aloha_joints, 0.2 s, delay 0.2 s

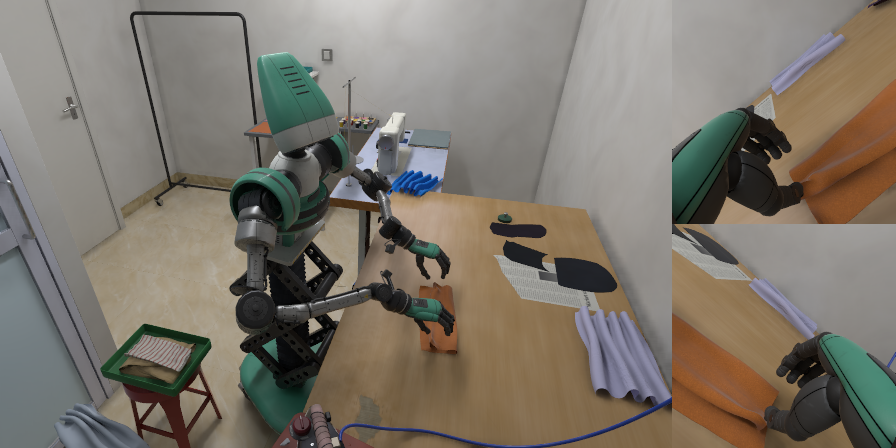R joints 29 53 -44 112 20 -38 40, 544 -164 870, 35 13 -93, 87 31 38, 36, tips 15 21 124, 21 72 126, 4 72 125, -13 73 122, -28 75 109. L joints 42 41 -68 119 -7 -75 76, 496 80 871, 37 0 -93, -93 -2 -37, 36, tips 15 -21 125, 21 -72 125, 5 -72 125, -12 -73 122, -28 -75 109. Torso joints 275. Base. Camera 613 -1075 1731, -33 80 -51, 93 38 -1
[0.732, 0.717, -1.184, 2.084, -0.124, -1.304, 1.329, 0.38, 0.015, -0.021, 0.125, 0.021, -0.072, 0.125, 0.005, -0.072, 0.125, -0.012, -0.073, 0.122, -0.028, -0.075, 0.109, 0.502, 0.926, -0.761, 1.952, 0.353, -0.665, 0.704, 0.38, 0.015, 0.021, 0.124, 0.021, 0.072, 0.126, 0.004, 0.072, 0.125, -0.013, 0.073, 0.122, -0.028, 0.075, 0.109, 0.275, 0.000, 0.000, 0.000]

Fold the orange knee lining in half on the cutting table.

[0.793, 0.702, -1.134, 2.092, 0.079, -1.377, 1.236, 0.38, 0.015, -0.021, 0.125, 0.021, -0.072, 0.125, 0.005, -0.072, 0.125, -0.012, -0.073, 0.122, -0.028, -0.075, 0.109, 0.628, 0.929, -0.804, 1.956, 0.539, -0.817, 0.610, 0.38, 0.015, 0.020, 0.124, 0.021, 0.073, 0.126, 0.004, 0.072, 0.125, -0.013, 0.073, 0.122, -0.028, 0.075, 0.109, 0.275, 0.000, 0.000, 0.000]
